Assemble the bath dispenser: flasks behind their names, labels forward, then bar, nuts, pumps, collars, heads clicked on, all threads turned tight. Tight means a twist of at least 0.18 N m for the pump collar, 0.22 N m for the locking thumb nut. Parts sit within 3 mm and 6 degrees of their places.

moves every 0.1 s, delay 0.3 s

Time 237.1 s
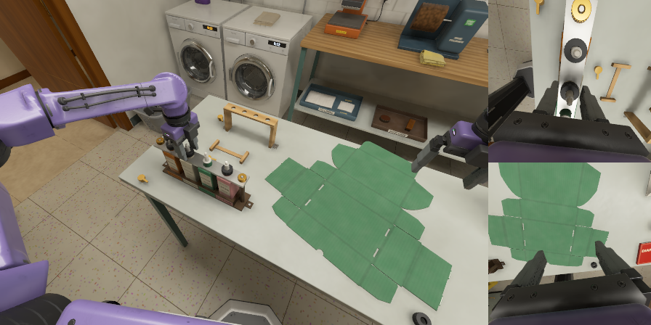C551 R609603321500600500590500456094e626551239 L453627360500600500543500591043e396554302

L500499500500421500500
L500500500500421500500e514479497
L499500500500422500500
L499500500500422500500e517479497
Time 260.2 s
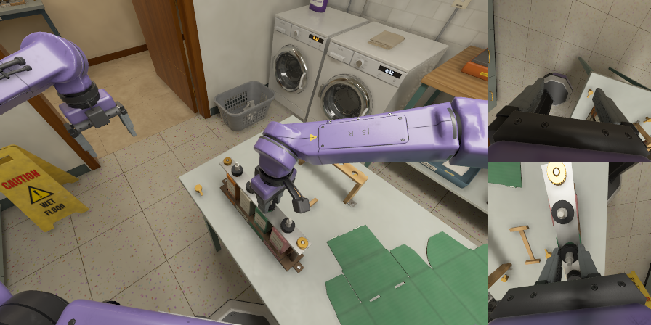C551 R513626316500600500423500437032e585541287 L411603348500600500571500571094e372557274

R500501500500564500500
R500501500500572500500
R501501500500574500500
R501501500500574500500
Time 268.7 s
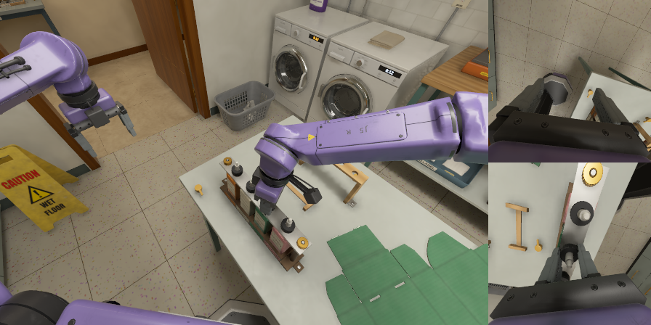C551 R513627316499600500452499412032e582536285 L411603348500600500571500571094e372557274

hold
hold
R500500500500500500500
R500500500500496500500e499497499
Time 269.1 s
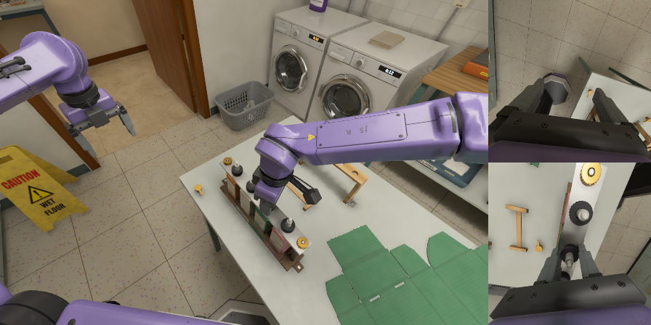C551 R513627316500600500451500413042e582536285 L411603348500600500571500571094e372557274

R500500500500477500500e500499500
R500500500500454500500
R500500500500435500500
R500500500500428500500
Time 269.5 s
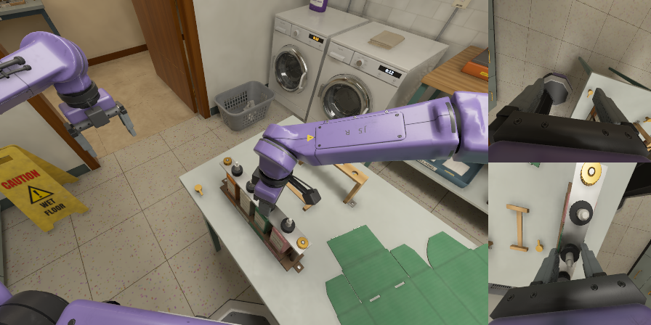C551 R513627316500600500452500413042e582536285 L411603348500600500571500571094e372557274

R501500500500426500500
R501500500500426500500
R500500499500425500500
R500500499500425500500
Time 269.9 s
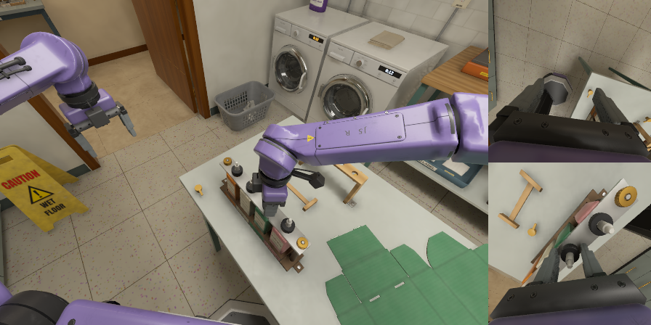C551 R512628316500600500510500400042e582537285 L411603348500600500571500571094e372557274

R500500500500425500500e501501500
R500500500500426500500
R500499500500426500500
R500499500500426500500
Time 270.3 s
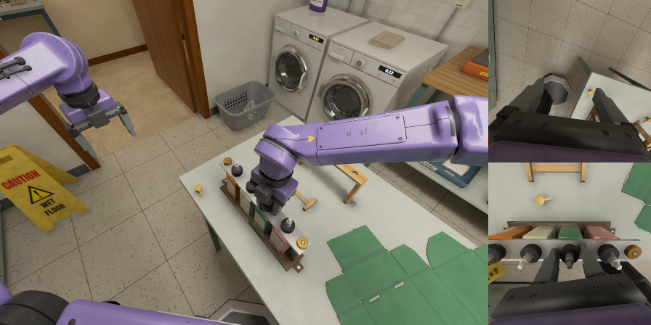C551 R513628315500600500581500441042e583539286 L411603348500600500571500571094e372557274

R500499500500425500500
R500500500500425500500
R500500500500425500500
R500500500500426500500
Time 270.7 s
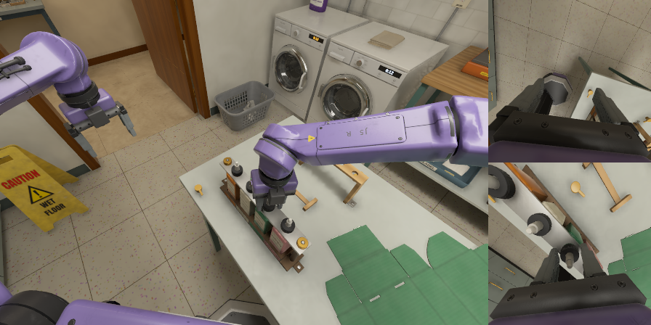C551 R513627315500600500598500522042e584539286 L411603348500600500571500571094e372557274

R500500500500426500500
R500500500500430500500
R501500500500449500500
R501500499500472500460
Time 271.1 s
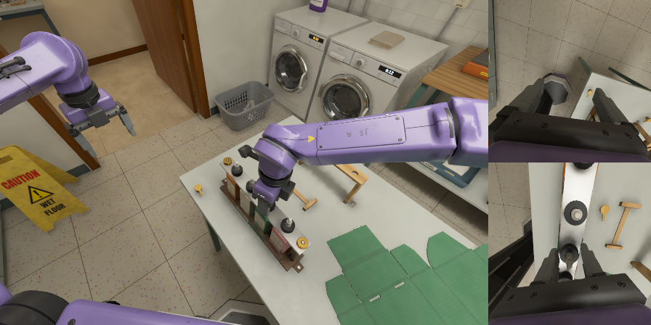C551 R513627316500600500548500588042e584540287 L411603348500600500571500571094e372557274

R500500499500490500460
R500500500500497500463
R500500500
R500500500499504500500e499497499
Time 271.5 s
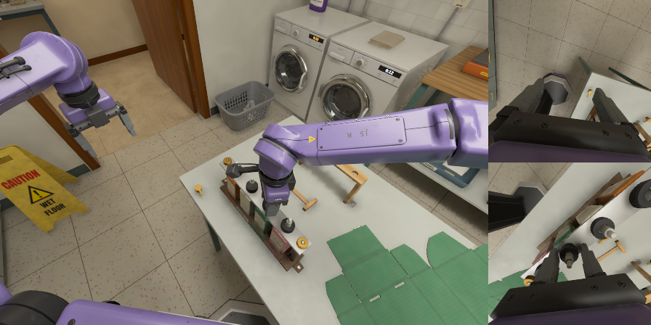C551 R513627316500600500486500599037e585541287 L411603348500600500571500571094e372557274

R500500500499523500500
R500501500500546500500
R500501500500563500500
R500501500500570501500
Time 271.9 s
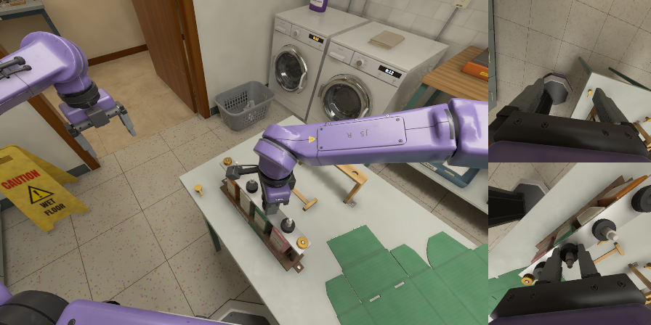C551 R513627316500600500484500599032e585541287 L411603348500600500571500571094e372557274

R500501500500571501500
R500501500500572501500
R500501500500572500500e498497499
R499501500500573500500
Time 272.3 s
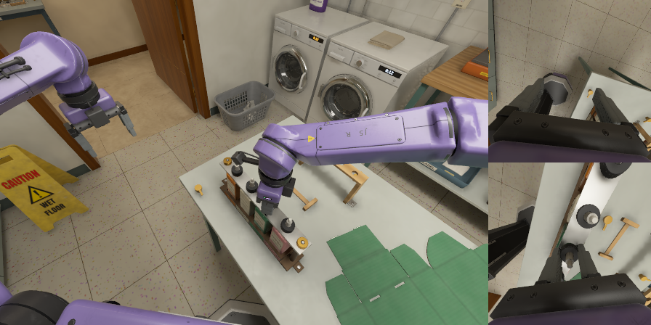C551 R513627316501600500542500591032e584540287 L411603348500600500571500571094e372557274

R499501500500572500500
R500501500500573500500
R500500501500572501500
R500500501500573501500
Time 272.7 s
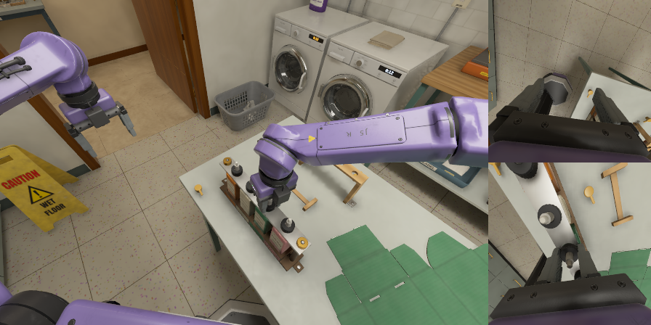C551 R513627316500600500595500532032e584539286 L411603348500600500571500571094e372557274

R500500501501572500500e498495498
R500500501501573500500
R500501500501572500500
R500501500501569500500
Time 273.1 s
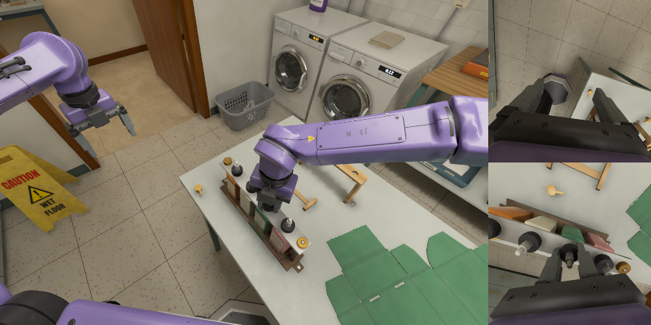C551 R513628315500600499592500461032e584539286 L411603348500600500571500571094e372557274

R500500501501549500500
R500500501500528500500
hold
hold
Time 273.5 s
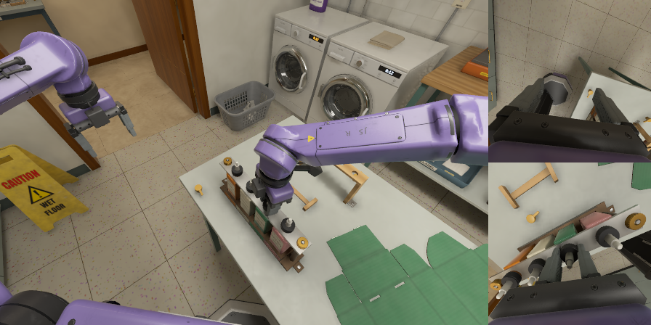C551 R513628315500600500525500403032e583538286 L411603348500600500571500571094e372557274

hold
hold
R500500500500501500512 L511500500500501500500
R500498500 L524500501500502500500
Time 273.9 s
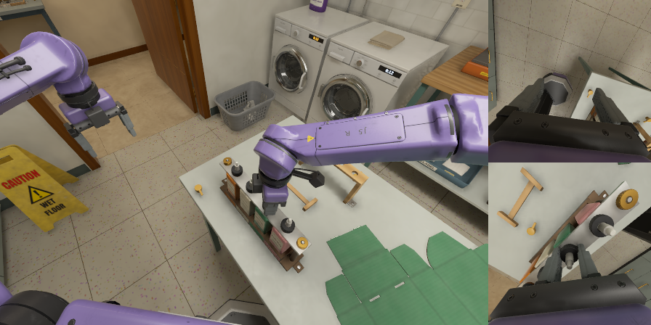C551 R513628316500600500502500400032e582537286 L411603348500600500571500571094e372557274

R500487500 L544501501500504500500
R502472500500501500522 L559504501500505500500
R509457501501498500500 L570512501500507500500
R520448501500493500528 L572523501500507500500e530485534
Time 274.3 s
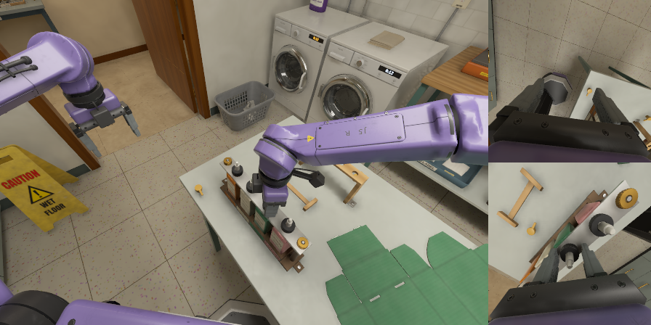C551 R513628316500600500502500400044e583537286 L414603348500600500571500570094e373556275

R540447502500486500500 L567537501500508499500
R559452503500479500500e544488458 L559550501500508499500
R575466504500475500500 L546562501501508499500
R585480505500473500500 L535569500501508499500
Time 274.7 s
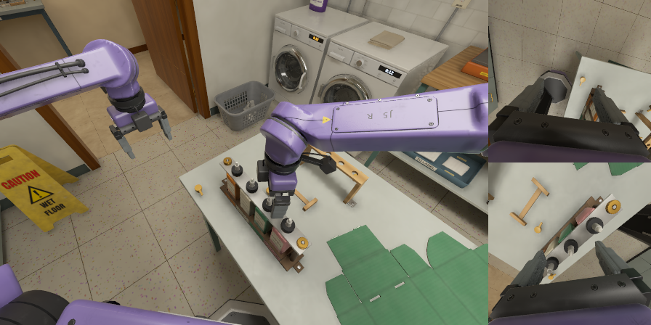C551 R516614316500600501506501400094e586533281 L437607348499600500576501564094e381548284

R589492505499472500500 L525572500501507499500e515525525
R591498505499472499500 L518570500500507499500
R591501505499473499500 L512559500500505499500
R591501505500473499500 L508545500501504499500
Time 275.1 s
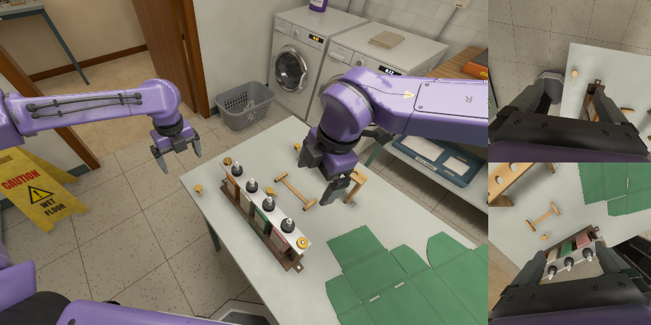C551 R540603317499600501532501405094e602531267 L452627349499600500582501557094e390550295

R591501504500473499500 L504526500
R592501504500473498500
R591501504500473498500
R587501504500474498500 L500501500500500500500
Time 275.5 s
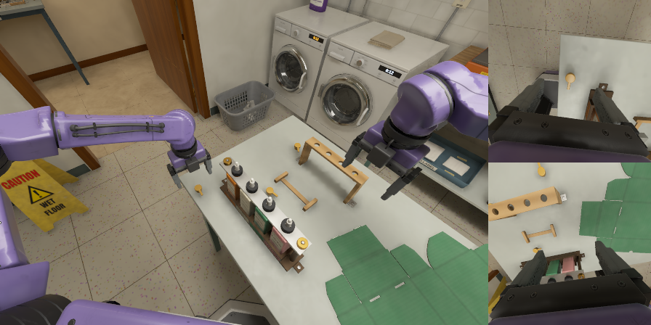C551 R569602319498600500560501420094e616538252 L456646348500600499585500552094e394558301

R572501504500478499500
R555501503500484499500
R533501502500490499500
R517501501
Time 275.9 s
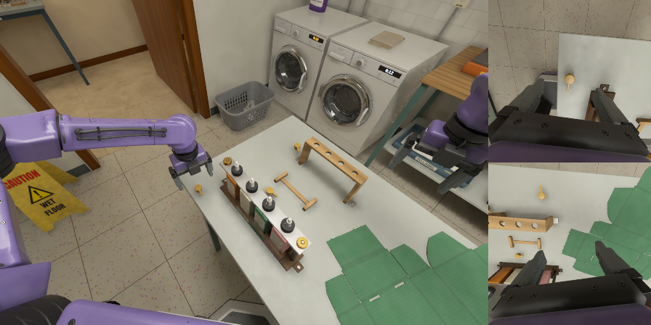C551 R598602321499600500581501441094e623545241 L457647349500600500585500552094e395559302

hold
hold
hold
hold
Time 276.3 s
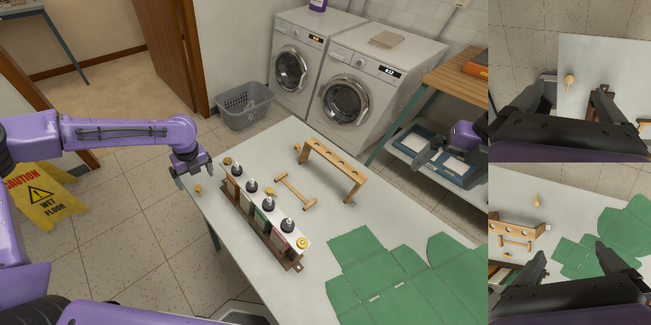C551 R609603321499600500587501451094e625548239 L457647349500600500585500552094e395559302

L500509500500500500464
L500519500500499500460
L499530500500499500460
L499535500500499500486e505516507
L499534500e505518507
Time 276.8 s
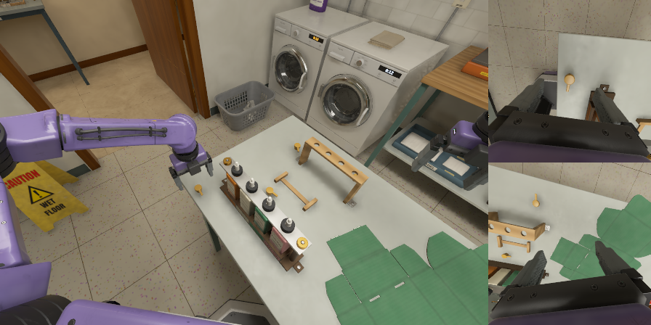C551 R609603321499600500587501451094e625548239 L457647349500600500585500552094e395559303

L500529500
L500518500
hold
hold
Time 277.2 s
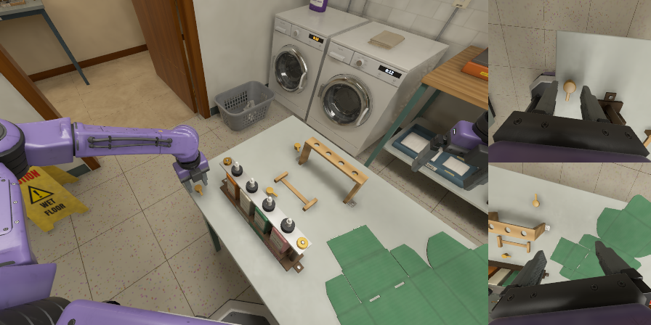C551 R609603321500600500587501451094e625547239 L456658349500600500585500553044e397564305

L500500500500500500460
L500500500500500500460
L500500500500500500467
hold
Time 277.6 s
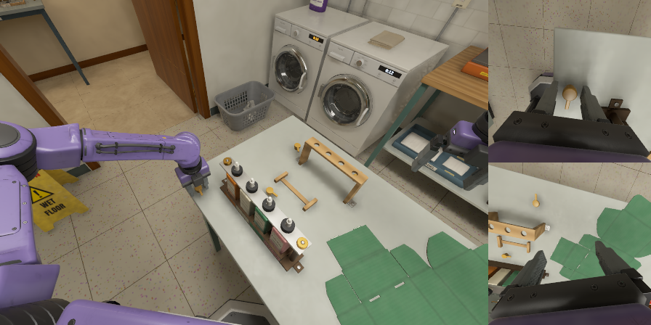C551 R609603321500600500587501451094e625548239 L456663349500600500585500553044e398566306

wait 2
L500489500
L501476500500503500500
L503457500500512500500
L505444499500524500500e490481489
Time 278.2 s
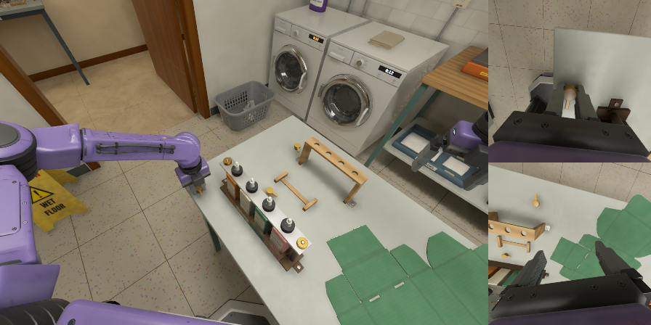C551 R609603321499600500587501451094e625548239 L456663349500600500585500553024e398566306

L507430498500535500500e491478488
L508423498500541500500e492479488
L513418497499546501500e498476491
L520419497499549501500
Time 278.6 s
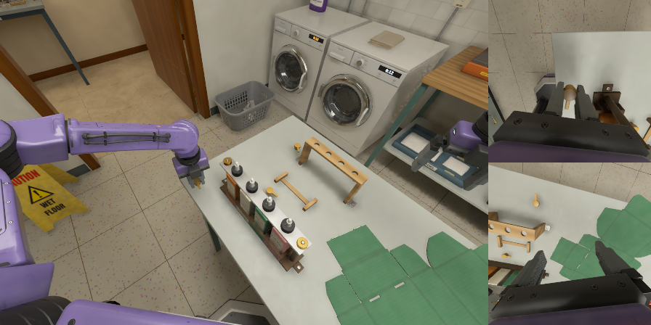C551 R609603321500600500587501451094e625547239 L458649349500600500592500539024e396561304

L534426494499553501500
L547437492499556500500
L561454490500555500500e539487518
L568470489500551500500e546494522
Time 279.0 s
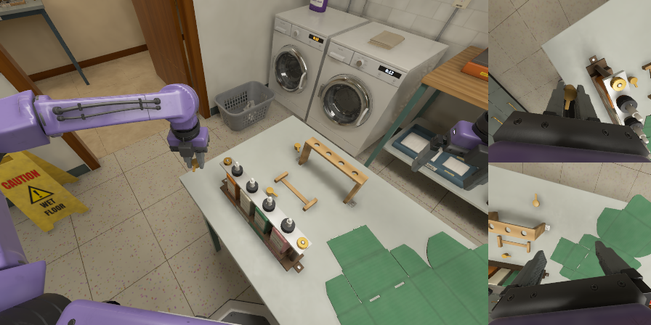C551 R609603321500600500587501451094e625548239 L462623348500600500599500488024e394554300

L561485489500540500500
L548494491500529499500
L528499495500516499500
hold
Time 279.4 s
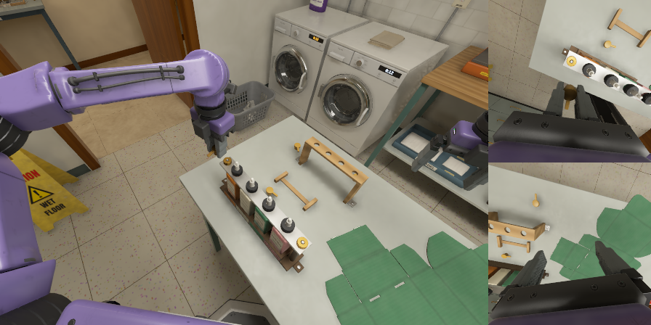C551 R609603321500600500587501451094e625547239 L481608345499600500575501433024e405548305

L503500499
hold
hold
hold
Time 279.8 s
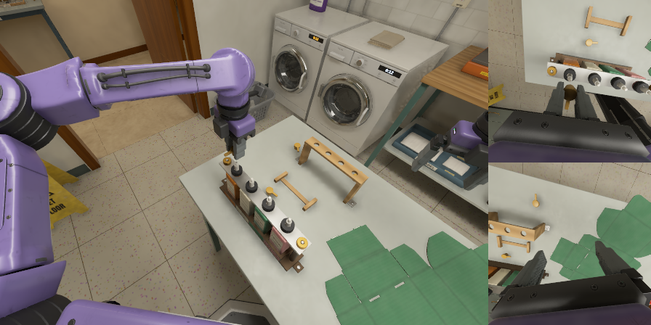C551 R609603321500600500587501451094e624547239 L491607343500600500560500420024e414548309

L501512500500502500500
L501523501500503500500
L500529501
L500525501
L500516500
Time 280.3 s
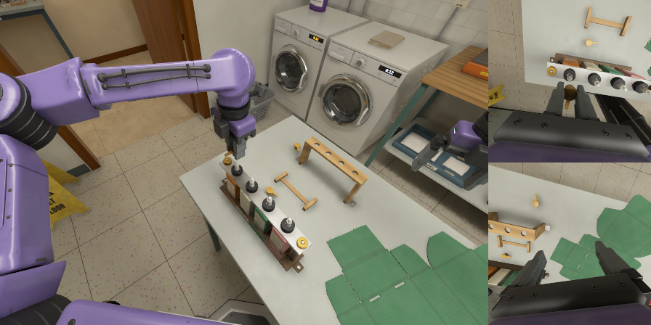C551 R609603321499600500587501451094e624547239 L491607343500600500560500420024e414548309

L500508500
hold
hold
hold
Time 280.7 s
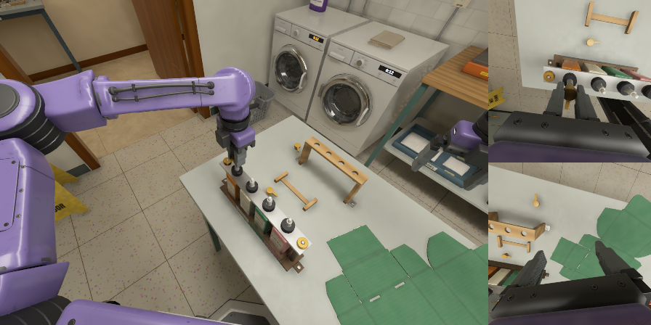C551 R609603321500600500587501451094e625547238 L491616343500600500558500419024e414552310

L500505500
L500509500
L500513500
L499515500
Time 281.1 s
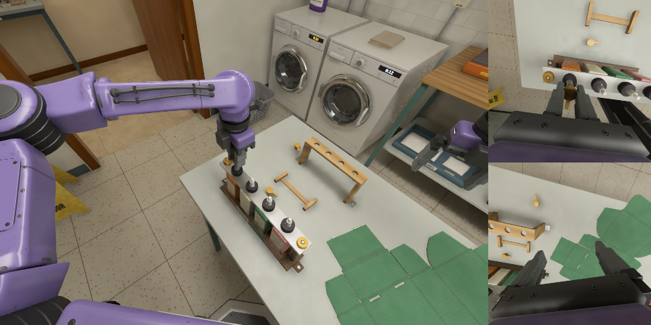C551 R609603321500600500587501451094e625547239 L491616343500600500558500419024e414552311

R500500501 L500514500
hold
hold
L500515500
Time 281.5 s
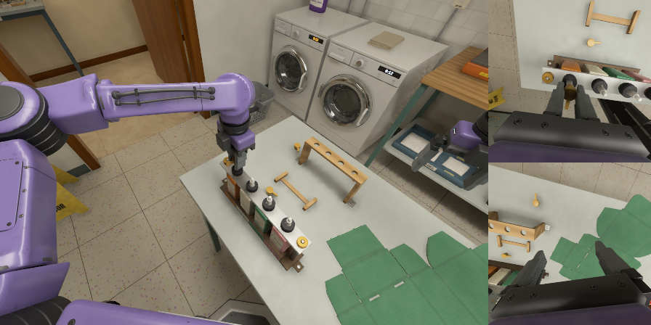C551 R609603322500600501587501451094e625548240 L491618344501600501558501419024e415553312

L500515500
L500513500
hold
hold
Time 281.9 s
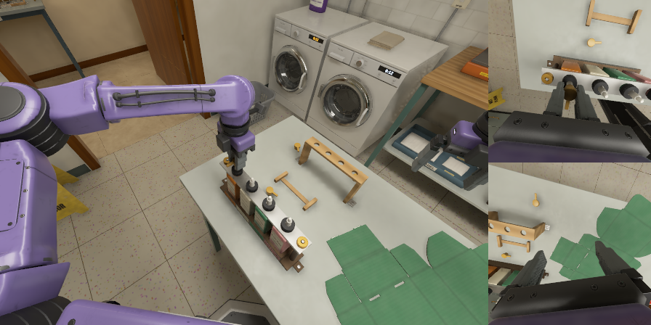C551 R609603322500600501587501451094e625548239 L491619344500600501558501419024e414553311

hold
L499506500e500506502
L499500500
L500498500
L500498500
hold
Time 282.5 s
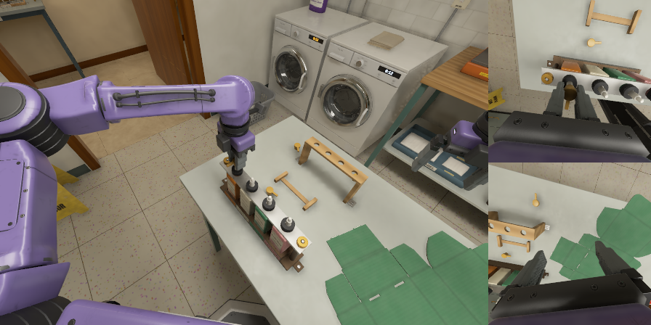C551 R609602322500600501587501451094e625548239 L491619344501600501558501419024e414554312

hold
hold
hold
L500499500500500500514
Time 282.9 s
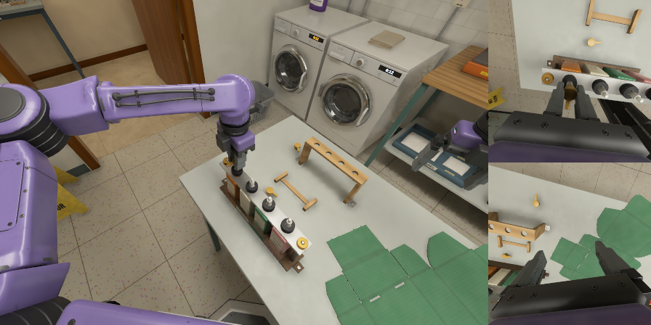C551 R609602321499600500587501451094e625547238 L491618343500600500558500419024e414554311

hold
hold
hold
L499494500
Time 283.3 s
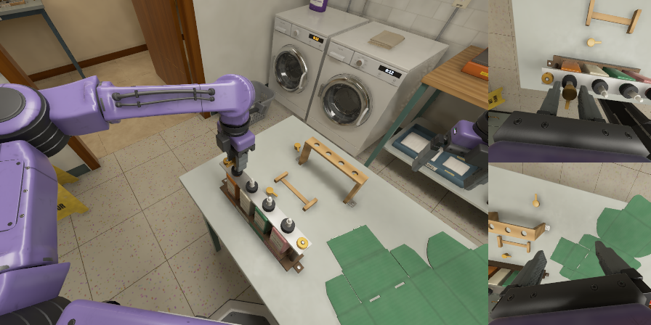C551 R609603321500600500587501451094e625547238 L491618343500600500558500419038e414554311

L500483500
L502472500500496500540
L507466500500487500540
L514472501499474500536
L523482502499459500500
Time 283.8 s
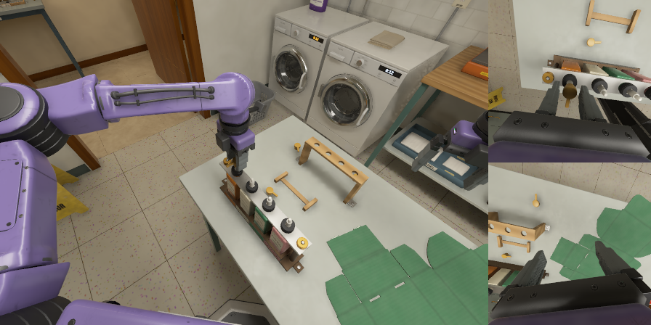C551 R609603321499600500587501451094e625547238 L491617343500600500558500419038e414553310

L529493503500448500500e534480499
L533498504500442500500e537481498
L533500504501440500500e539483497
L533500504500440500500
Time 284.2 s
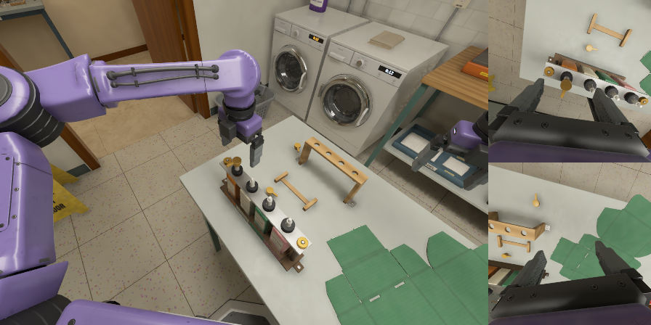C551 R609603321500600500587501451094e625547239 L494608344500600500571500430094e419546309

L532500503501440500500
L532501503501440500500
L530508503501444500500
L526520503500452499500
